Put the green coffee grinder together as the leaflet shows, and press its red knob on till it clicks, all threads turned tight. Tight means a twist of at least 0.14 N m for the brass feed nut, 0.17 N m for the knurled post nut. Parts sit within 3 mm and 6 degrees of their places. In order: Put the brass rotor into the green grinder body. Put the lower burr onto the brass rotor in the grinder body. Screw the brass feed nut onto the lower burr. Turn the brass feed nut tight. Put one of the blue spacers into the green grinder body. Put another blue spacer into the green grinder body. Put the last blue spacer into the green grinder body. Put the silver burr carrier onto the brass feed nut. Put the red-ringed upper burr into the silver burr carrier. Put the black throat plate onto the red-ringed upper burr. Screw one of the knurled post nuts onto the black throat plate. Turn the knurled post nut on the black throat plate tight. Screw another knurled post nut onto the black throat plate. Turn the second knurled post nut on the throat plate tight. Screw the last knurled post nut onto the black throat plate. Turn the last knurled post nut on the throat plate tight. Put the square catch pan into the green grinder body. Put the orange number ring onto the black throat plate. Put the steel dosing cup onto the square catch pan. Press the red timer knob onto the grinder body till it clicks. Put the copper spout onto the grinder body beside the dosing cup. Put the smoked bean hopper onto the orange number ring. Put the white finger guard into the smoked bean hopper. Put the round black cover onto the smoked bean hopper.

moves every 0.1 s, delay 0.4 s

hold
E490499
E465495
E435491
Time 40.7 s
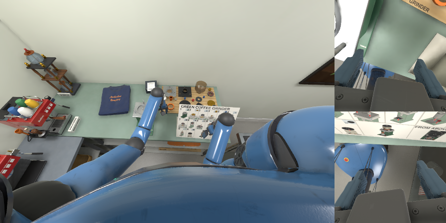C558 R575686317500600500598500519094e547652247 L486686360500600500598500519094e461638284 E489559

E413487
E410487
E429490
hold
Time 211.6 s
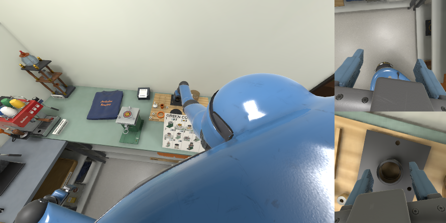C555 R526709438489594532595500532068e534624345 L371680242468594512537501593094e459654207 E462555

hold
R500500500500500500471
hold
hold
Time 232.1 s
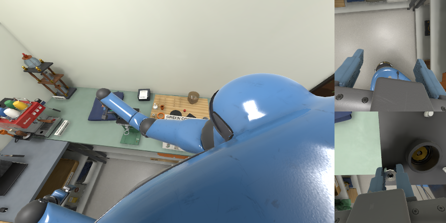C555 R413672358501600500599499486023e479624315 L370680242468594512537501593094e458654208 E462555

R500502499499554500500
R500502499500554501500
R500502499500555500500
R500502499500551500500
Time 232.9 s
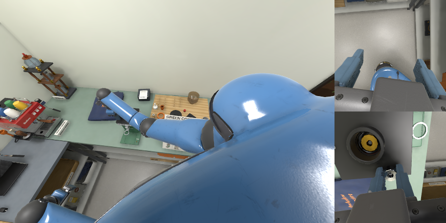C555 R413672358500600500480500402023e479624315 L370680242468594512537501593094e458654208 E462555

R500500500
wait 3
R500500500500500500510
R500500500500500500508
hold
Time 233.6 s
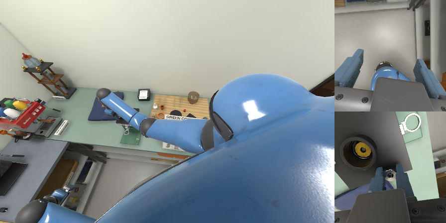C555 R413672358500600500471500404023e479624315 L370680242468594512537501593094e458654208 E462555

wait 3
R500500500500499500500
R500500499500482500500
R500500499500461500500
R500501499500452500500
R500501500500450500500
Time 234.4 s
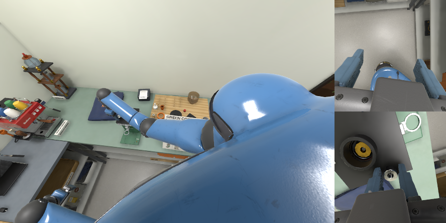C555 R413672358500600500472500404031e479624315 L370680242468594512537501593094e458654207 E462555

R500500500500449500500
R500499500500449500500
R500499500500449500500
R500499500500449500500
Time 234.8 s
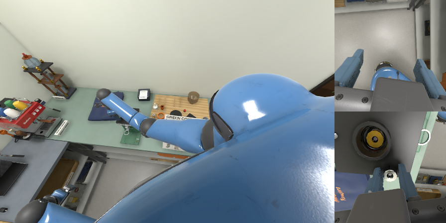C555 R413672358500600500538500407031e479624315 L370680242468594512537501593094e458654208 E462555

R501500500500449500500
R501500500500449500500
R500500500500449500500
R500499500500449500500
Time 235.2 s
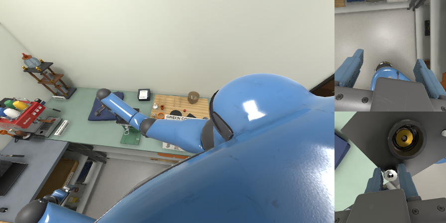C555 R413672358500600500592500461031e479624315 L370680242468594512537501593094e458654207 E462555

R500499500500449500500
R500500500501449500500
R500500500501449500500
R500499499500449499500
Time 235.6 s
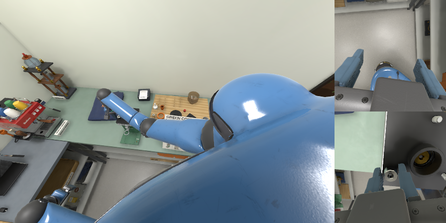C555 R413672358500600500593500538031e479624315 L370680242468594512537501593094e458654207 E462555

R500499500500449499500
R500500500500449500500
R500500500500449500500
R501500500500450500500
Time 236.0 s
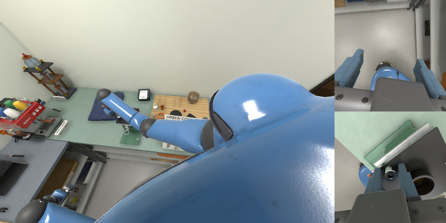C555 R413672358500600500538500592031e479624315 L370680242468594512537501593094e458654207 E462555

R500499500500449500500
R500499500500449500500
R500499500500449500500
R500500500500449500500
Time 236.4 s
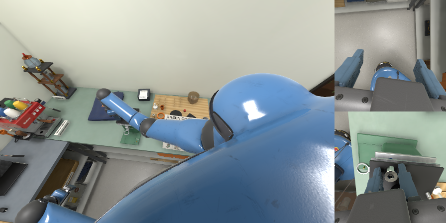C555 R413672358500600500462500593031e479624315 L371680242468594512537501593094e458654207 E462555

R500500500500449500500
R500500499500449500500
R500499499500449500500
R501499500500450500500
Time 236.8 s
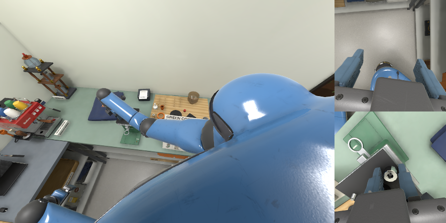C555 R413672358500600500408500539031e479624315 L370680242468594512537501593094e458654207 E462555

R500500500500467501500
R500500500500488501500
hold
R501500500500500500483
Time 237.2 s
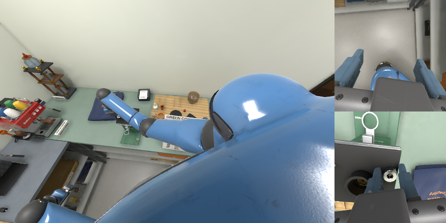C555 R413672358500600500407500462031e479624315 L370680242468594512537501593094e458654207 E462555

hold
hold
hold
hold
hold
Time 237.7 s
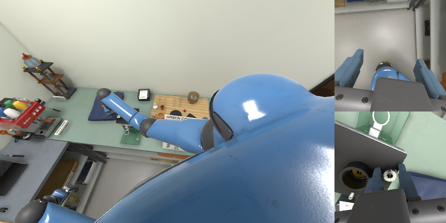C555 R413672358499600499412499452031e480625315 L370680242468594512537501593094e458654207 E462555

R499499500500501500500
R499499500500518500500
R499499500500538500500
R500499500500548500500
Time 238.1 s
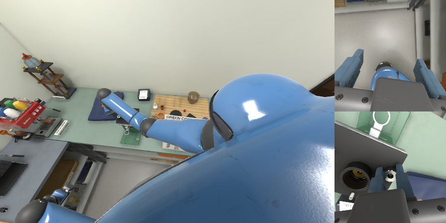C555 R413672358500600500412499453023e480625315 L370680242468594512537501593094e458654207 E462555

R500499500500551500500
R500499500500551500500
R500499500500551500500
R500499500500551500500
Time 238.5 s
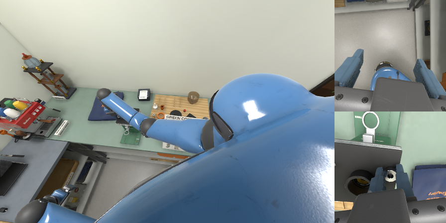C555 R413672358499600500400499499023e480625315 L370680242468594512537501593094e458654207 E462555

R500500500500551500500
R500500500500551500500
R500500500500552500500
R500500499500552500500
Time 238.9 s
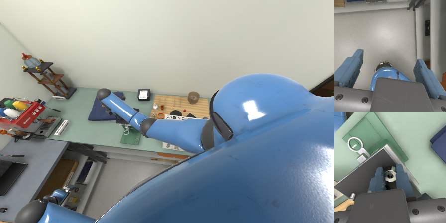C555 R413672358500600500428500570023e480625314 L370680242468594512537501593094e458654207 E462555

R500500499500551500500
R500500499500551500500
R500500499500551500500
R500500499500551501500
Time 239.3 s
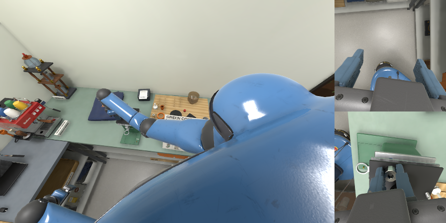C555 R413672358500600501499499600023e479624314 L370680242468594512537501593094e458654207 E462555

R500500499500551501500
R500500499500551500500
R500500499499551500500
R500500499499551501500
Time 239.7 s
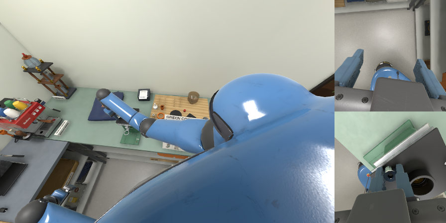C555 R413672358500600501570499571023e479624314 L370680242468594512537501593094e458654207 E462555

R500500499500551500500
R500500499500551500500
R500500499500551501500
R500500499500551501500
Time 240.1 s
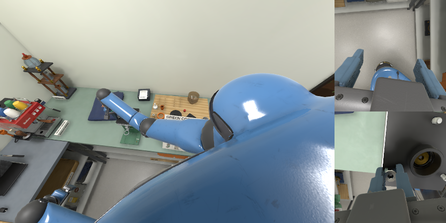C555 R413672358500600500600500501023e479624315 L370680242468594512537501593094e458654207 E462555

R499500499500551500500
R499500499500551500500
R499500499500551501500
R499500499500551501500
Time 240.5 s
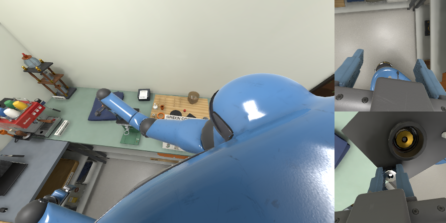C555 R414672358500600500571500430022e479624314 L370680242468594512537501593094e458654207 E462555

R499500499500549501500
R499500499500533500500
R499500499500513500500
hold
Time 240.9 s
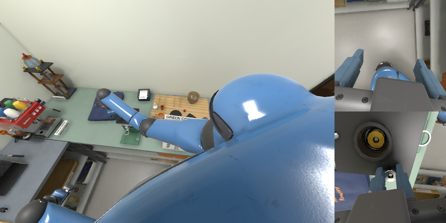C555 R413672358500600500501500400022e479624315 L370680242468594512537501593094e458654207 E462555

hold
R499500499500499501510
R499500499500499501509
hold
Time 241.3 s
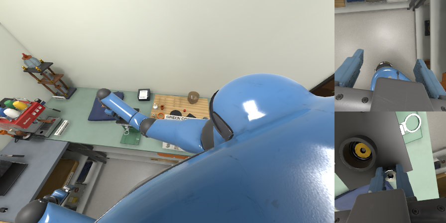C555 R413672358500600500471500404022e479624315 L370680242468594512537501593094e458654207 E462555

hold
R500499500500500500500
hold
R501500501500492500500
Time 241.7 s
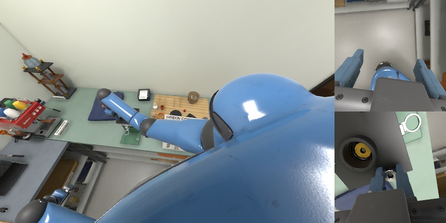C555 R413672358500600500471500404032e479624314 L370680242468594512537501593094e458654207 E462555

R500500500500471500500
R500500500500455500500
R500499500500450500500
R500499500500449500500
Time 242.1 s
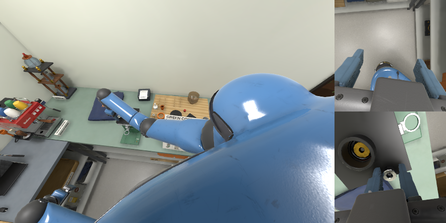C555 R413672358500600500476500403031e479624315 L371680242468594512537501593094e459654208 E462555

R500500500500449500500
R500500500500449500500
R500500500500449500500
R501499500500449500500
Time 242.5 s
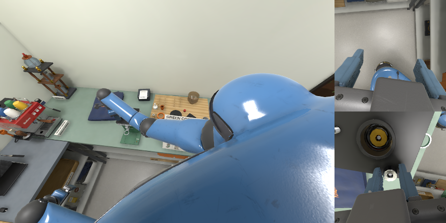C555 R413672358500600500547499412031e479624315 L371680242468594512537501593094e459654207 E462555

R501499500500449500500
R500500500500449500500
R500500500500449500500
R500500500500449500500
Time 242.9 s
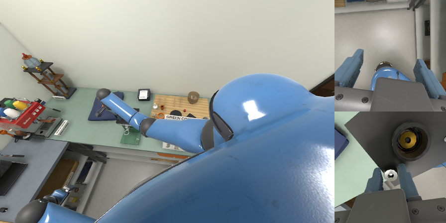C555 R413672358500600500596500471031e479624315 L370680242468594512537501593094e458654207 E462555

R500500500500449500500
R500500499500449500500
R500499499500449500500
R500499500500449500500
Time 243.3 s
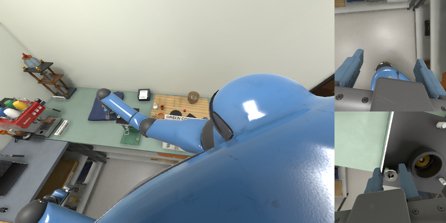C555 R413672358500600500588500547031e479624315 L370680242468594512537501593094e458654207 E462555

R500500500500449500500
R500500500501449500500
R501500500501449500500
R501500500500449500500
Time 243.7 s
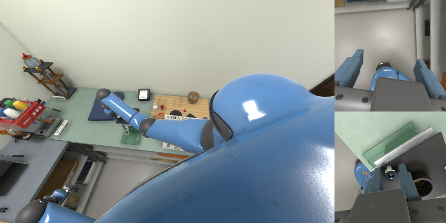C555 R413672358500600500529500596031e479624315 L370680242468594512537501593094e458654207 E462555

R500500500500449500500
R500499500500449500500
R500499500500449500500
R500500500500450500500
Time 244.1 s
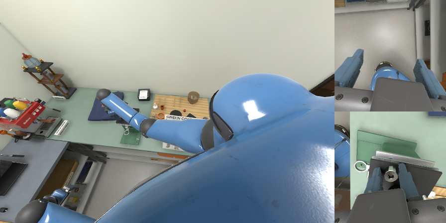C555 R413672358500600500453500588031e480625314 L370680242468594512537501593094e458654207 E462555

R500500500500449500500
R500499500500449500500
R500499500501449500500
R500500499501457500500
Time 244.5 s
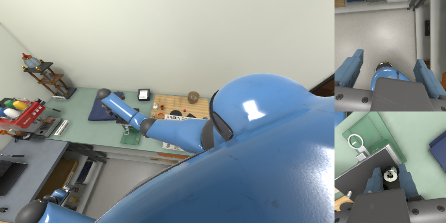C555 R413672358500600500404500529031e479624315 L370680242468594512537501593094e458654207 E462555

R500500499500477500500
hold
hold
R501500500500500500482
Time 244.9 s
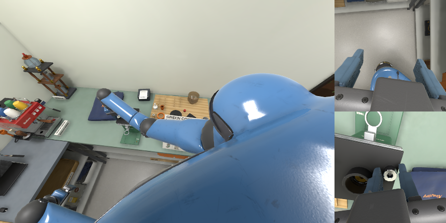C555 R413672358500600500410500457031e479625314 L370680242468594512537501593094e458654207 E462555

hold
hold
hold
hold
hold
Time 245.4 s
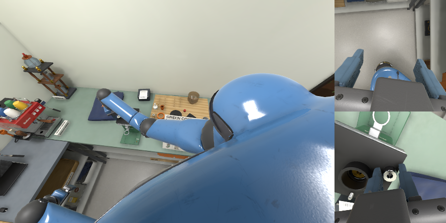C555 R413672358500600500412500452031e480625314 L370680242468594512537501593094e458654207 E462555

R499500500500509500500
R499500500500529500500
R499500500500544500500
R500500500500550500500
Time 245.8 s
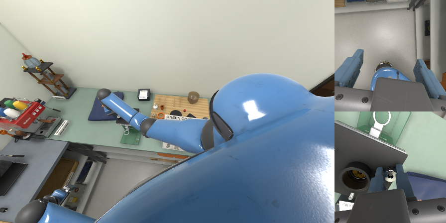C555 R413672358500600500412500452022e479625314 L370680242468594512537501593094e458654207 E462555

R500500500500551500500
R500500500500551500500
R500500500500551501500
R500500500500551500500
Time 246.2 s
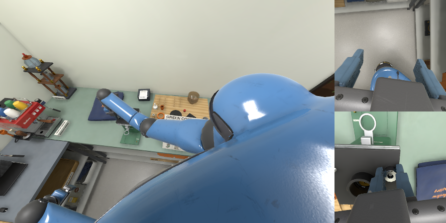C555 R413672358500600500400500509022e479624315 L370680242468594512537501593094e458654207 E462555

R500500500500551500500
R500500500500551501500
R500500500500551500500
R500500499500551500500
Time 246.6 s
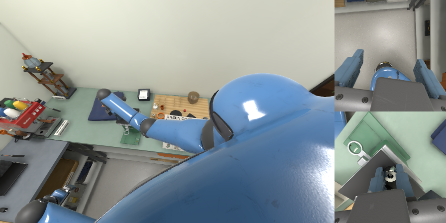C555 R413672358500600500436500576022e479624315 L370680242468594512537501593094e458654207 E462555

R500500499500551500500
R500500499500551500500
R500500499500550501500
R500500499500550500500
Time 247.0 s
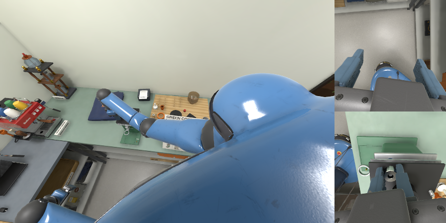C555 R413672358500600500509500600022e479624314 L370680242468594512537501593094e458654207 E462555

R500500499500551500500
R500500499500551500500
R500500499500551500500
R500500499500551500500
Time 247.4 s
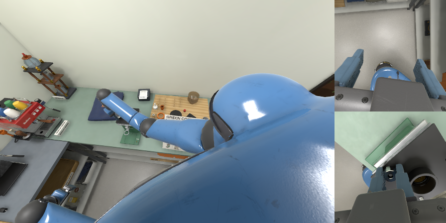C555 R413672358500600500576499565022e479624314 L370680242468594512537501593094e458654207 E462555

R500500499500551500500
R500500499500551501500
R500500499500551501500
R499500499500551500500
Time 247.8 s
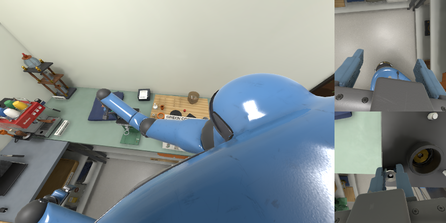C555 R413672358501600500600499492022e479624315 L370680242468594512537501593094e458654207 E462555

R499500499500551500500
R499500499500551501500
R499500499500551501500
R499500499500551500500
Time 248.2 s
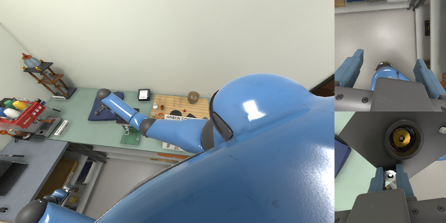C555 R413672358501600500565500424022e479624315 L370680242468594512537501593094e458654207 E462555

R499500499500543500500
R499500499500523501500
hold
hold
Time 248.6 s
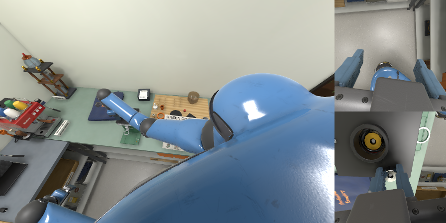C555 R413672358500600500492500400022e479624315 L370680242468594512537501593094e458654207 E462555

R499500499500499500510
R499500499500499500509
hold
hold
